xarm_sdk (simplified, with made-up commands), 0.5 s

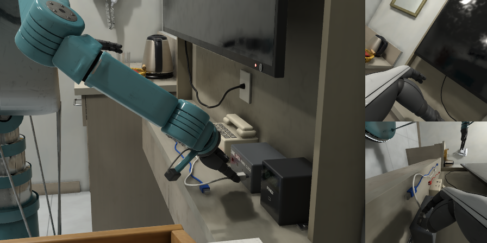R 346 -578 40, 67 -22 -71, 33 94 3, 4, tips 17 34 124, 16 60 125, 6 45 63. L 379 137 227, 47 -86 -18, -88 -45 -11, 96, tips 15 12 123, 21 -106 124, 4 -106 125. Base. Camera -256 -1345 405, 51 82 -25, 85 -53 0
right.set_servo_cartesian([346.4, -577.5, 39.8, 177.5, 45.1, 158.7])
right.set_gripper_position(35)
right.move_thumb(16.6, 33.5, 123.8)
right.move_index(16.4, 59.7, 125.0)
right.move_middle(6.1, 45.2, 62.5)
left.set_servo_cartesian([379.1, 137.1, 227.3, -148.1, -77.5, -94.1])
left.set_gripper_position(850)
left.move_thumb(15.1, 11.9, 123.1)
left.move_index(21.2, -105.6, 124.3)
left.move_middle(4.1, -106.2, 125.3)
base.move(0.0, 0.0, 0.0)

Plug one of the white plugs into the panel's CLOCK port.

right.set_servo_cartesian([350.0, -579.4, 41.1, 179.0, 44.9, 160.6])
right.set_gripper_position(0)
right.move_thumb(17.7, 54.7, 115.7)
right.move_index(19.4, 38.7, 116.0)
right.move_middle(6.0, 45.2, 62.4)
left.set_servo_cartesian([379.5, 136.9, 227.1, -148.2, -77.4, -94.0])
